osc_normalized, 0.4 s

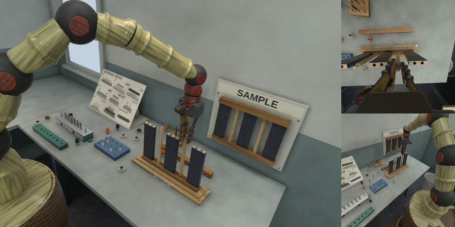R 538 -439 268, 0 0 -100, -20 -98 0, 14. Base. Camera -219 -688 812, 80 35 -48, 44 -89 9

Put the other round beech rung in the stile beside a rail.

[-0.002, -0.008, -0.054, 0.000, 0.000, 0.000, 1.00, 0.000, 0.000, 0.000]
